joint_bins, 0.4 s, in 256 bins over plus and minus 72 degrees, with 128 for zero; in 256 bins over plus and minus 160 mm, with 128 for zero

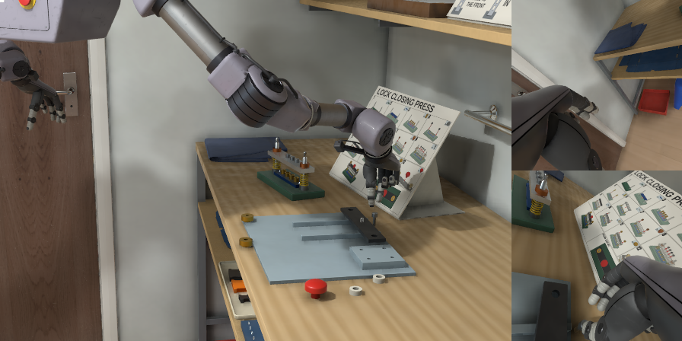R joints 1 45 73 66 -44 -31, 456 -580 69, 4 1 -100, 99 15 4, 22, tips 15 28 124, 22 66 126, 5 65 125, -11 40 66, -27 38 59. L joints -34 33 137 11 -63 26, 320 339 174, 0 0 -100, -100 0 0, 96, tips 15 12 123, 26 -105 124, 5 -106 125, -16 -106 122, -40 -102 103. Torso joints 605. Base. Camera -1105 -1124 589, 84 47 -27, 49 -87 1

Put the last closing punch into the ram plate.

128 128 125 132 129 123 59 128 128 128 128 128 128 128 128 128 128 128 128 128 128 128 128 127 128 128 128 128 255 128 128 128 128 128 128 128 128 128 128 128 128 128 128 128 128 128 128 128
